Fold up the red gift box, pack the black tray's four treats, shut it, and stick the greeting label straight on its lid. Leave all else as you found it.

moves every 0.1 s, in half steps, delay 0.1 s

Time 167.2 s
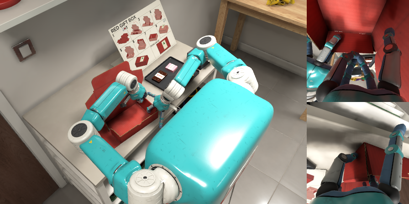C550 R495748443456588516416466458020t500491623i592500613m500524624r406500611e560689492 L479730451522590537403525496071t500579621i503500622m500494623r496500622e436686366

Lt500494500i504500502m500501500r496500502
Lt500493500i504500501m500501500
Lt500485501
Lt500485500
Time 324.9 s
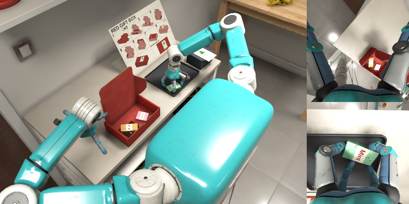C550 R521750490500600500401500490075t500454623i542500624m500543623r482500623e585663496 L431694375470593524428462558126t500605599i604500600m500396600r396500600e415657299

Rr505500500
Rt500501500i498500500m500498500r502500499
Rt500506499i491500498m500492499r507500496
Rt500510499i485500497m500486498r512500493
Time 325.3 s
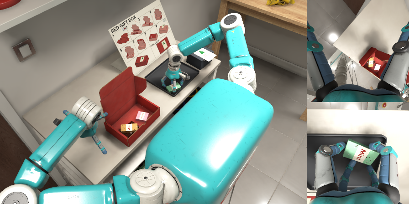C550 R521750490500600500401500490075t500454623i542500624m500543623r485500624e585663496 L431694375470593524428462558126t500605599i604500600m500396600r396500600e415657299

Rt500511498i483500496m500485497r514500492
Ri483500497m500490498
Rm500495499
Ri482499496m500499500
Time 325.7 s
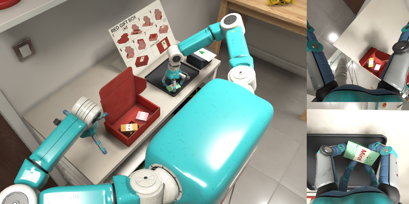C550 R521750490500600500401500490060t500459623i541500623m500531622r488500621e585663496 L431694375470593524428462558126t500605599i604500600m500396600r396500600e415657299

Ri483499496r511499495
Ri484499496r511499495
Ri484498497m500498500r510499495
Ri485498497m500498499r510498494
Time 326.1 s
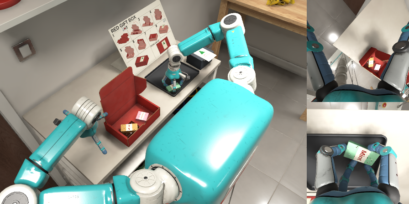C550 R521750490500600500401500490059t500459623i539500623m500532622r489500621e585663496 L431694375470593524428462558126t500605599i604500600m500396600r396500600e415657299

Ri485498497r510498494
Rt500508499i486498497r510498495
Ri486497497r509497495
Ri486497497r509497495
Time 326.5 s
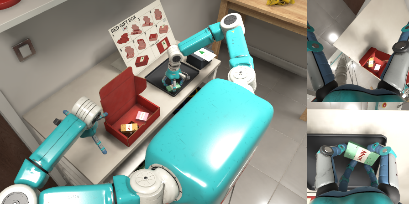C550 R521750490500600500401500490059t500459623i538500623m500531621r489500621e585663496 L431694375470593524428462558126t500605599i604500600m500396600r396500600e415657299

R502482499i486497497r509497495
R502456499i486496497r509497495
R499438496i486496497m500499500r509496495
R496432485i486496497r509496495
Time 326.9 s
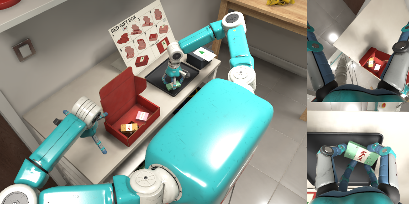C550 R521744490500600500401500490059t500459623i537500623m500531621r489500621e586661496 L431694375470593524428462558126t500605599i604500600m500396600r396500600e415657299

R489438465t500508499i486496497r509496495
R478450437i487496497r509496495
R470462418i487496496r509496495
R466470411i487496496m500499500r509496495e446486498
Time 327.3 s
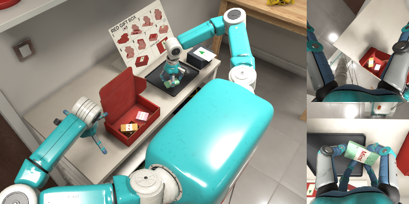C550 R518733482500600500401500490059t500460623i537500623m500532622r489500621e585656495 L431694375470593524428462558126t500605599i604500600m500396600r396500600e415657299

R461474410t500509498i487495496r509496495e434486496
R452478412i487495497r509496495e424490494
R444484419i487495497r509495495e414498489
R435488424i487495497r509495495e406502482
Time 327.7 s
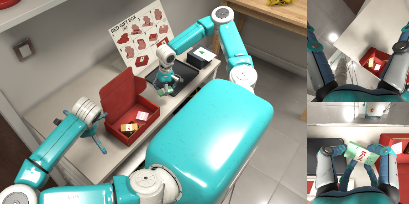C550 R507728461500600500401500490058t500460623i537500622m500532622r489500621e571653494 L431694375470593524428462558126t500605599i604500600m500396600r396500600e415657299

R429492429i487495497r509495495e407502477
R424496436i487495497m499500500r509495495e403506466
R424504441i487495497r509495495e412510464
R427512444t500509498i487495497r509495495
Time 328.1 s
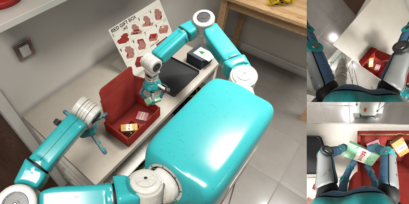C550 R491727446500600500401500490059t500460623i537500622m500532622r489500621e550654489 L431694375470593524428462558126t500605599i604500600m500396600r396500600e415657299

R442528460i487494497r509495495
R466548482i487494497r509495495
R485560497i487494497r509495495
R494558502i487494497r509495495
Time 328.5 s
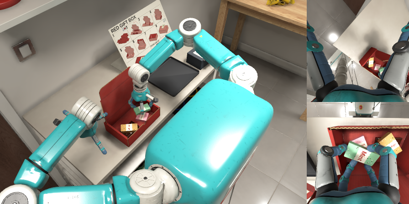C550 R480736439500600500401500490059t500460622i537500622m500532622r489500621e536660482 L431694375470593524428462558126t500605599i604500600m500396600r396500600e415657299

R497548503i487494497r509495495
R500534500i487494497r509495495
R503518500i487494497m499500500r509495495
R503506500i487494497m499500500r509495495
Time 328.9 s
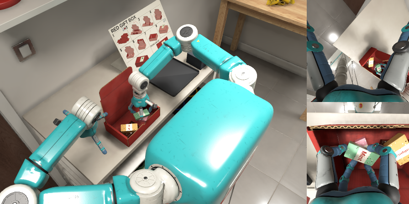C550 R480746440500600500401500490059t500460622i537500622m500532622r489500621e534667481 L431694375470593524428462558126t500605599i604500600m500396600r396500600e415657299

Ri487494497m499500500r509495495
Ri488494497m499499500r509495495
Ri488494497m499499500r509495495
Rt500505499i494497499r505498498
Rt500501500i499500500m500501500r501500500
Rt500499500i501500500m500502500r498500500
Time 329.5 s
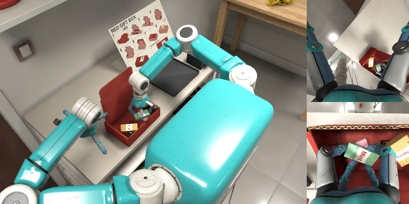C550 R480746440500600500401500490059t500460622i537500622m500532622r489500621e534667481 L431694375470593524428462558126t500605599i604500600m500396600r396500600e415657299

Rt500497500i502500500m500503500r497500500
Rt500496500i503500500m500504500r496500499
Rt500492500i508500500m500509500r487500500
Rt500489500i514500500m500514501r473500501
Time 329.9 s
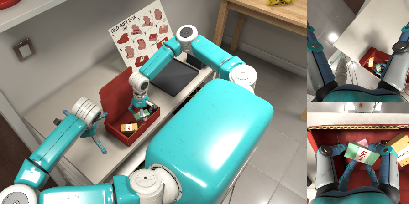C550 R480746440500600500401500490063t500458622i540500622m500534622r486500622e534667481 L431694375470593524428462558126t500605599i604500600m500396600r396500600e415657299

Rt500493501i510500501r468500502
Rt500499501i504500501m500508501r475500501
Rt500502500i499500500
Rm500502500
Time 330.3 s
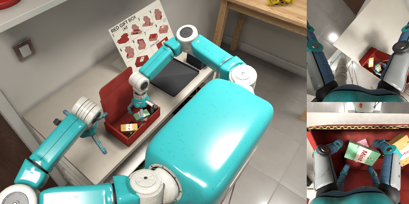C550 R480746440500600500401500490086t500448623i551500623m500547623r460500623e534667481 L431694375470593524428462558126t500605599i604500600m500396600r396500600e415657299

Rr497500500
R502486499
R502466499
R503444497e507464502
